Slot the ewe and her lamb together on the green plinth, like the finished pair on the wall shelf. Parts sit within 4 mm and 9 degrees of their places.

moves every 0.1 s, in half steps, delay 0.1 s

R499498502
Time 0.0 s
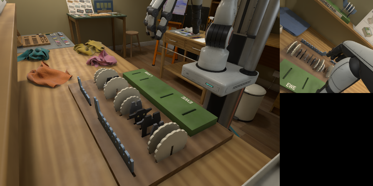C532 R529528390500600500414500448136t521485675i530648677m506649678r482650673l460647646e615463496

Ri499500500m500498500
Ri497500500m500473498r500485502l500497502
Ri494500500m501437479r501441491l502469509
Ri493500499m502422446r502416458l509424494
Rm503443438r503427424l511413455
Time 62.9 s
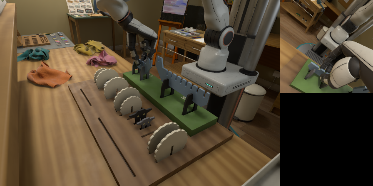C532 R502570434505600500584496554014t521548677i534583678m509583678r486560582l469558574e561478459

Rm500502500r500498507l501499505
Rr500500505
Rr500500503l501500502
R501492503r500500503l501499503
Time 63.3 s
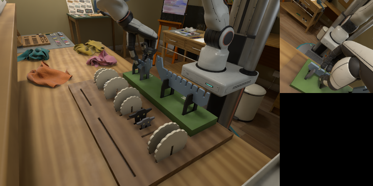C532 R502570434505600500584496554019t521546677i534586678m509586678r486558590l470556580e561478459

R501482503l500500502
R498470499500492500500r500499502l500500503
R493460496500476500500
R483462494500454500500
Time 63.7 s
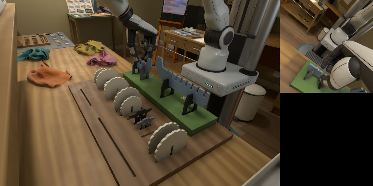C532 R501565434505600500582496558020t521546677i534586678m509586678r486557593l470556584e562477459

R474470489499436497500
R469478486499424497500
R469486486500420500500
R469490486499418502500
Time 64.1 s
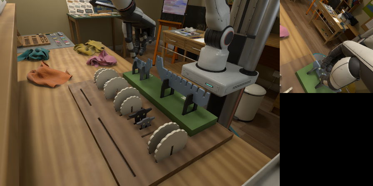C532 R495559432506600501545496589020t521546677i534586678m509586678r486557593l470556584e565477456

R468492488499418502500
R468492488497418501500
R467494485497418501500
R469494486496418503500
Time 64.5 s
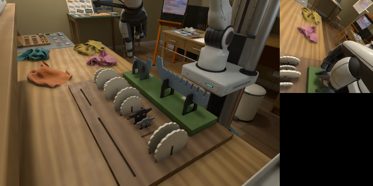C532 R488558429506600503485497599020t521546677i534586678m509586678r486557593l470556584e573472457

R469496486496420503500
R469496486495418502500
R469498486495420502500
R470498489494420504500
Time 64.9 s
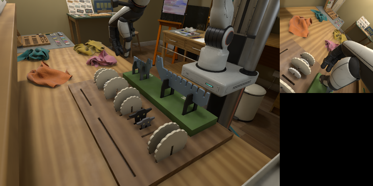C532 R481557426505600504431500572020t521546677i534586678m509586678r486557593l470556584e582467464

R470500489492418503500
R470500489492420503500
R471502490491426504500
R475504492491432504500
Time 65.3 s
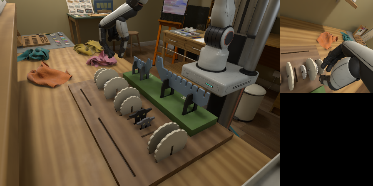C532 R474558423503600503402502520020t521546677i534586678m509586678r486557593l470556584e589464472

R479504494492444503500
R480504495492454503500
R482506495494456504500
R482510495495458502500
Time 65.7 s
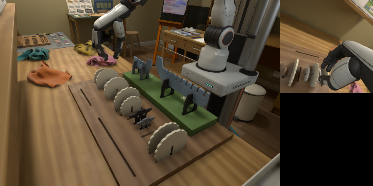C532 R469559421502600500402502479020t521546677i534586678m509586678r486557593l470556584e589464475

R482514495493460501500
R484518496493462501500
R487520498495472502500
R492522498496484503500
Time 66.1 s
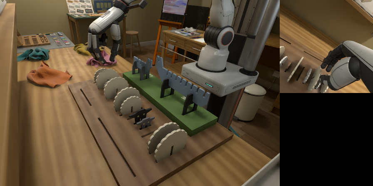C532 R465563420502600499413501452020t521546677i534586678m509586678r486557593l470556584e584465475

R498516499497494501500
hold
hold
hold
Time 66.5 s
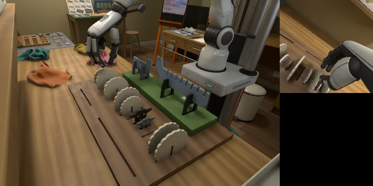C532 R465566419501600498415500447020t521546677i534586678m509586678r486557593l470556584e581466475

Rt500499500i500503501m500499499
Rt500486503i499518504m499490492
Rt500464503i496539503m498474466
Rt501453501i492551499m499478445
Rt501456497i493543495m500489444
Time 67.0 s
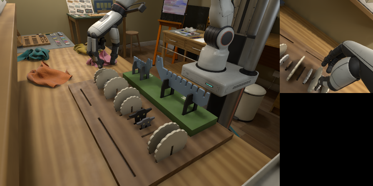C532 R465566419501600497415500448036t521532680i533605682m508574666r486557593l470556584e581466475

Rt501470495i492524494m502499466
Ri495509497m501499486
Ri496504498m501500493
hold
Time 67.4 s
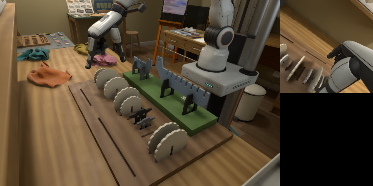C532 R465566419501600497415500448095t522486676i523644678m509561610r486557593l470556584e581466475

hold
Rm500500499
R501500503t500502501i500491502
R501512503t500508501i500490502
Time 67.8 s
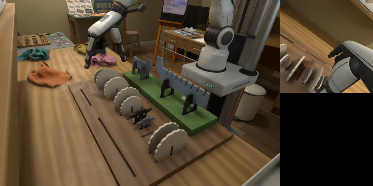C532 R465566419501600497415500448099t522484675i521648676m509562606r486557593l470556584e581466475

R502526501t500502501i500493502
R502540501t499509503i500490502m500500498r500500499l500500498
R504550502t499504501i500499500m499500500r500500501l501500500
R504556502m500500501
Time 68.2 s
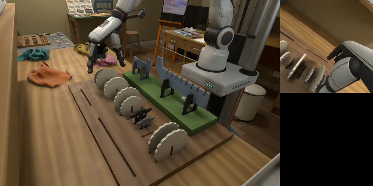C532 R465573420502600497415500448085t522492677i521635679m509562605r486557593l470556584e579466474

R502552501499500502500t500500499m500500501l500500501
R502540501t500499500i500499500
R501524503t500507501i500491501m500500497r499501497l500500498
R501510503t500501500i500501500m500500499r499500500l501500500
